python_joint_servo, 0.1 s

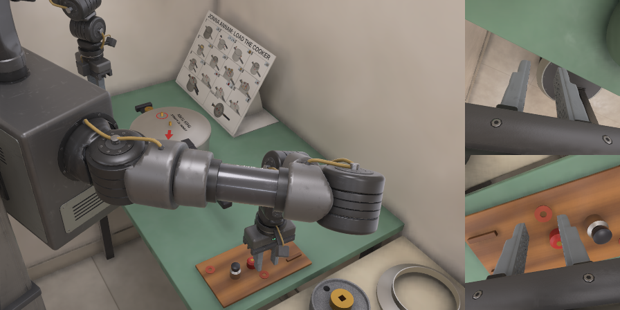R joints 95 65 -125 129 -65 -17 84, 342 -402 58, 0 0 -100, -91 42 0, 34. L joints 114 44 -118 125 -72 8 -16, 439 300 198, 0 0 -100, -7 -100 0, 28. Torso joints 753. Base. Camera -327 -790 988, 63 47 -62, 62 -78 3
right.servo_j([1.654, 1.131, -2.174, 2.243, -1.127, -0.289, 1.471])
right.gripper.move(0.034)
left.servo_j([1.984, 0.765, -2.060, 2.173, -1.251, 0.136, -0.284])
left.gripper.move(0.028)
torso.move(0.753)
base.move(0.000, 0.000, 0.000)

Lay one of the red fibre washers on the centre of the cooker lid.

right.servo_j([1.595, 1.116, -2.178, 2.207, -1.081, -0.323, 1.441])
